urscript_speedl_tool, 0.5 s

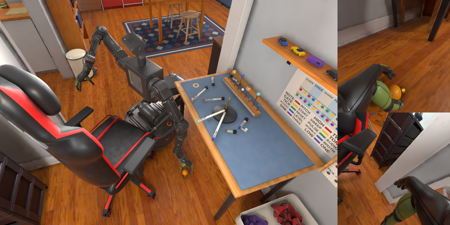R -660 937 1131, 0 100 0, -74 0 -67, 96, tips 15 -12 123, 21 106 124, 4 106 125, -13 107 122, -28 104 102. L 143 1534 697, -13 89 -44, -99 -15 1, 64, tips 15 -7 124, 24 -86 125, 7 -86 125, -10 -40 66, -21 -39 59. Base. Camera 1604, 0 74 67, 100 1 0

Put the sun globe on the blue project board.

speedl(in_tool([0.000, 0.000, 0.000, 0.00, 0.00, 0.00]), a=5) # right
rq_move(0) # right
set_thumb([0.000, 0.000, 0.000]) # right
set_index([0.000, 0.000, 0.000]) # right
set_middle([0.000, 0.000, 0.000]) # right
set_ring([0.000, 0.000, 0.000]) # right
set_little([0.000, 0.000, 0.000]) # right
speedl(in_tool([-0.048, -0.004, -0.012, -0.03, -0.10, -0.18]), a=5) # left
rq_move(86) # left
set_thumb([0.000, 0.000, 0.000]) # left
set_index([0.000, 0.000, 0.000]) # left
set_middle([0.000, 0.000, 0.000]) # left
set_ring([0.000, 0.000, 0.000]) # left
set_little([0.000, 0.000, 0.000]) # left
set_base([0.000, 0.000, 0.000])
